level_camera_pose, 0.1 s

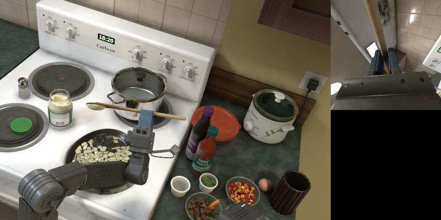R 61 736 796, 5 -67 74, 23 73 65, 16. Camera 1060, 10 66 74, 99 -16 0
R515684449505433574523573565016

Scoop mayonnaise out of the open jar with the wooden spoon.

R514680445509427567536566566000
